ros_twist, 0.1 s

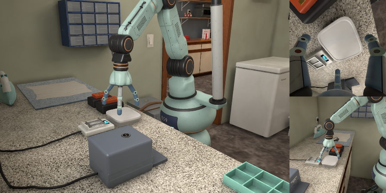R 421 118 69, 5 0 -100, -46 89 -2, 142, tips 0 -82 146, 71 41 147, -71 41 146. Camera 883 924 399, -56 -77 -30, -81 59 0

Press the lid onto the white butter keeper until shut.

twist: {linear: {x: 0.010, y: 0.002, z: 0.130}, angular: {x: 0.15, y: -0.62, z: 0.00}}
gripper: {position: 0.142}
thumb: {thumb_x: 0.000, thumb_y: 0.000, thumb_z: 0.000}
index: {index_x: 0.000, index_y: 0.000, index_z: 0.000}
middle: {middle_x: 0.000, middle_y: 0.000, middle_z: 0.000}
